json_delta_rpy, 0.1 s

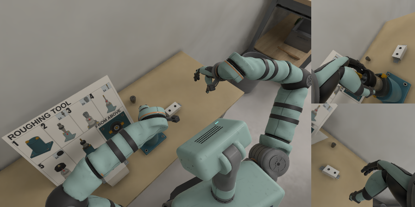R 481 -152 247, 0 0 -100, 100 3 0, 60, tips 13 3 105, 20 76 106, 6 76 105. L 457 106 190, 1 -1 -100, -100 -1 -1, 47, tips 12 -7 105, 20 -67 106, 5 -67 106. Camera 133 205 816, 51 -21 -83, -43 -90 -3

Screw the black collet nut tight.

{"left": {"position": {"x": -0.3, "y": 0.5, "z": -0.6}, "rotation": {"roll": 0.2, "pitch": -0.1, "yaw": -3.6}, "grip": 0.55, "thumb": {"thumb_x": -0.4, "thumb_y": -1.1, "thumb_z": 0.0}, "index": {"index_x": 0.1, "index_y": -3.2, "index_z": 1.0}, "middle": {"middle_x": 0.0, "middle_y": 2.7, "middle_z": -0.6}}}
